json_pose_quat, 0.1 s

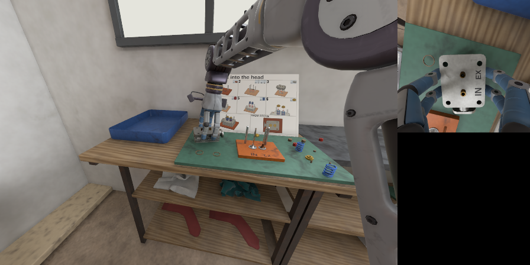R 794 263 56, -5 13 -99, 96 28 -1, 70, tips 18 -44 146, 18 42 146, -18 42 146, -18 -44 145. Base. Camera 314 207 261, 90 17 -40, 18 -98 0
{"arm": {"position": [0.794, 0.263, 0.056], "rotation": [0.058, -0.598, -0.799, -0.038], "gripper": 0.070, "thumb": [0.018, -0.044, 0.146], "index": [0.018, 0.042, 0.146], "middle": [-0.018, 0.042, 0.146], "ring": [-0.018, -0.044, 0.145]}, "base": [0.000, 0.000, 0.000]}

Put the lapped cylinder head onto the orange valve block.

{"arm": {"position": [0.791, 0.249, 0.075], "rotation": [0.062, -0.507, -0.859, -0.031], "gripper": 0.055, "thumb": [0.018, -0.026, 0.144], "index": [0.018, 0.010, 0.139], "middle": [-0.018, 0.010, 0.139], "ring": [-0.018, -0.008, 0.137]}}
